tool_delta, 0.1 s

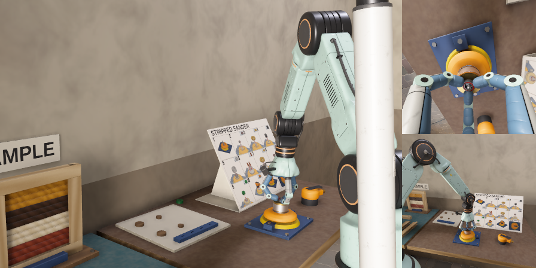R 266 441 1254, -1 100 -1, -17 0 99, 19, tips 0 -18 131, 14 8 129, -16 8 130. Base. Camera 1365, 1 18 98, 100 -3 0

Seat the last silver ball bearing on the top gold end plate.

R500500496500500500505t500497500i502501500m498502500 B500500500
